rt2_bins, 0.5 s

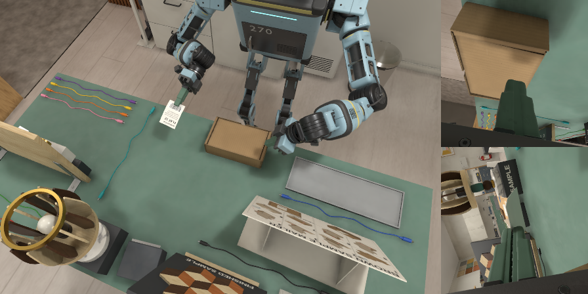R 515 -254 1019, 95 -16 -27, -26 3 -96, 0. L 566 116 1006, -1 -57 -82, 100 -3 1, 0. Base. Camera 1068 173 1913, -42 -21 -88, -34 94 -6

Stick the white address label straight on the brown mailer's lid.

0 120 221 122 129 128 143 248 132 96 130 128 128 129 255 128 128 128
